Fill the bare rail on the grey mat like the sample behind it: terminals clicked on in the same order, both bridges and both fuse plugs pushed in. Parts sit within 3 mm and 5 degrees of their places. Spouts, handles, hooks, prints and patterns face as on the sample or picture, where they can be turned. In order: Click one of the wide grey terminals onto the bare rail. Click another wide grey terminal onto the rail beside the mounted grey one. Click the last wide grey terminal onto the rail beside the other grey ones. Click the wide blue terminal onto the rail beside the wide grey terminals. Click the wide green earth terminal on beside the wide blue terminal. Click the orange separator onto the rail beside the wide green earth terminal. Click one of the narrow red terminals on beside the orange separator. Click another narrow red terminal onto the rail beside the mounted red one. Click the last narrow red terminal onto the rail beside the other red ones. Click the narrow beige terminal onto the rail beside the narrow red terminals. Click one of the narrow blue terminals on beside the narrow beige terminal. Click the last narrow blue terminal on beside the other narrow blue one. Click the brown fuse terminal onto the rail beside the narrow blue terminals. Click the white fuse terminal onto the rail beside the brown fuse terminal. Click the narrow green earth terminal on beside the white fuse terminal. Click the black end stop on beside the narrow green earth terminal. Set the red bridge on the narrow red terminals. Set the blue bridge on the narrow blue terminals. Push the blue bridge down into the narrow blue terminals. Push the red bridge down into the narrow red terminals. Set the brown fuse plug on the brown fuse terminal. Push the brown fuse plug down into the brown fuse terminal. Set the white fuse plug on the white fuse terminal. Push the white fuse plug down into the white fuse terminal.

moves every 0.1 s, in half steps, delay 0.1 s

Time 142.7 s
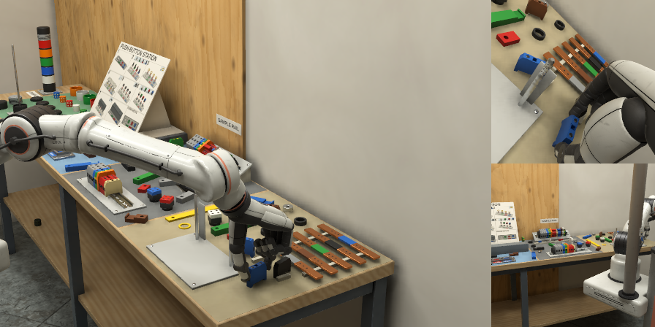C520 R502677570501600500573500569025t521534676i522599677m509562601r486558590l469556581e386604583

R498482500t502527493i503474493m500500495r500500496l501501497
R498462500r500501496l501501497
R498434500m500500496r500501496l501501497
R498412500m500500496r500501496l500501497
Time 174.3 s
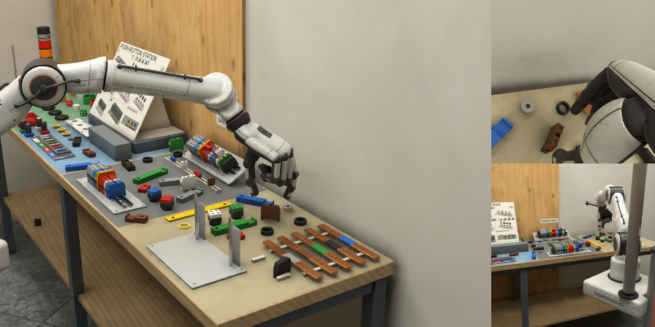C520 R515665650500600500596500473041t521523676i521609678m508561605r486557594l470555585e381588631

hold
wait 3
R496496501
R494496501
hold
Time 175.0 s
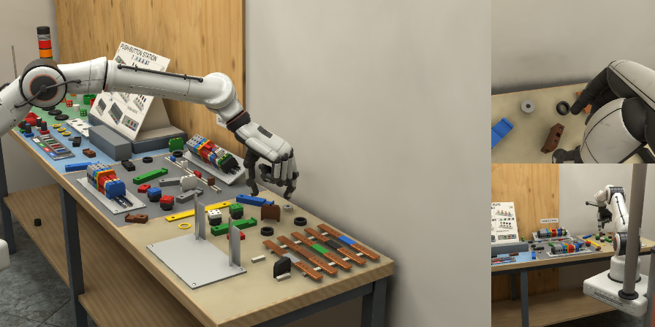C520 R514665650500600500596500473041t521523676i521609678m508561605r486557594l470555585e381588631

hold
hold
R498508500
R498518500
R498528498500498500500
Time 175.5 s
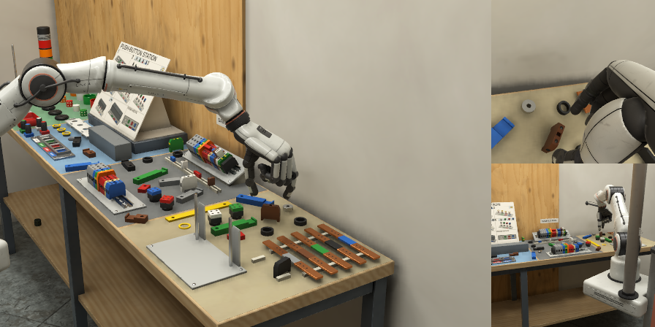C520 R514667650500600500596500473041t521523676i521609678m508561605r486557594l470555585e382589631

R498530498
R498532498
R498530500
R498524500
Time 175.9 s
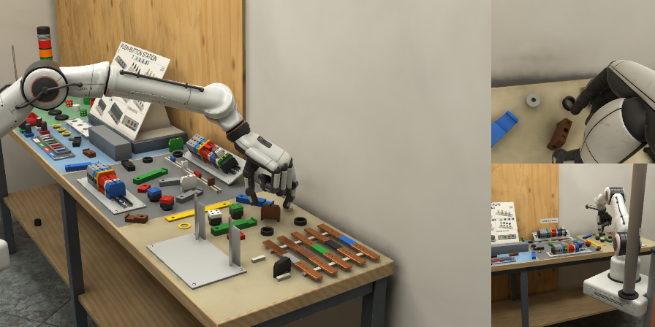C520 R514674650500600500597500474041t521523676i521609678m508561605r486557594l470555585e383590631

R498518500
hold
R496500499
hold
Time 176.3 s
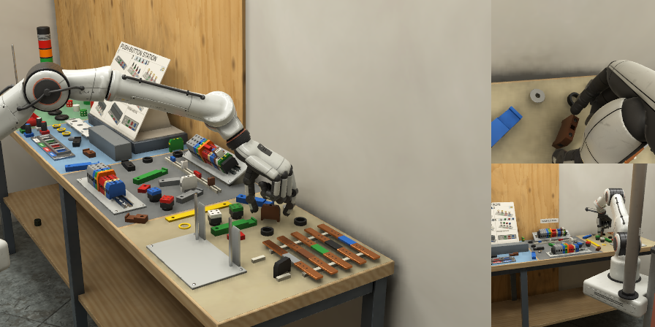C520 R514677650500600500597500474041t521523676i521609678m508561605r486557594l470555585e383591631

hold
Rt501504500i500497500
Rt501506500i500495500
Ri500495500
Rt500505500i500495500
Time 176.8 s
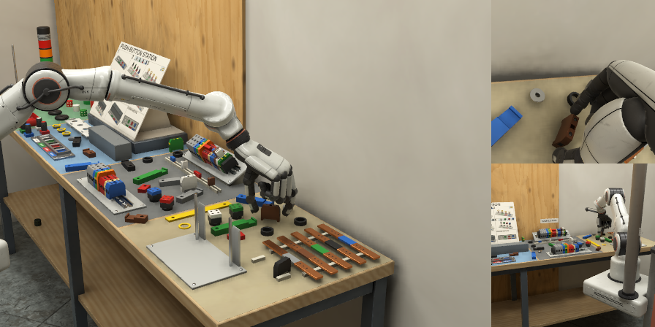C520 R514677650500600500597500474035t522527676i522606678m508561605r486557594l470555585e383590631

Rt500504500i500495500
Rt500504500i500495500
Rt500504500i500495500
Ri500494500
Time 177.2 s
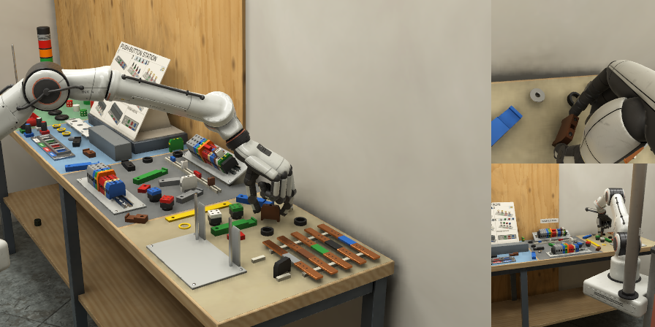C520 R514677650500600500597500474028t521532677i522601679m508561605r486557594l470555585e383590631

Rt500504500i500494499
Rt501514497i501485496m500501497r500500497l501501497
Rt502525494i503476493m501500495r500500496l501501496
Rt502527493i503474493r500500496
R498494500t502528493i503473493m500500495r500500496l501501496
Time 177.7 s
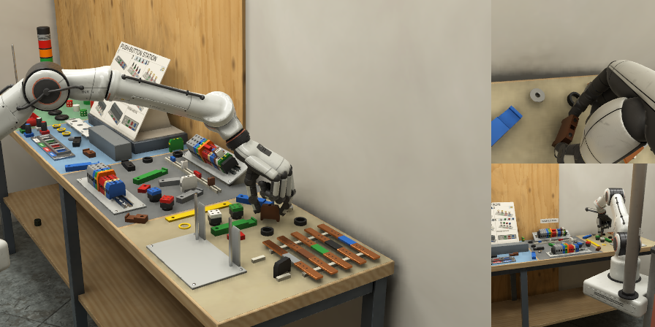C520 R514677650500600500597500474026t521533676i522598678m509562601r486557590l470556582e383590631

R498480500m500500496r500500496
R498462500m500500496r500500496l501501497
R494438499m500500496r500501496l500501497
R486420503500498500500m500500496r499501496l500501497
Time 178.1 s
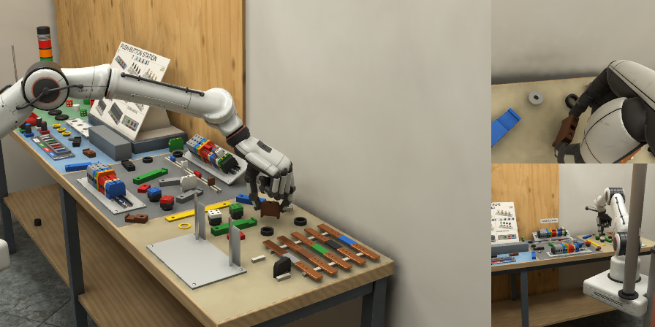C520 R514672650500600500596500474025t521533677i521598678m509562596r486557586l470557578e382589631

R467410510500492500500m500500496r499501496l500501497
R444416515500486500500m500501496r499501496l500501497
R422436520500482500500
R407458525500480500500m500502498r500502498l500501498
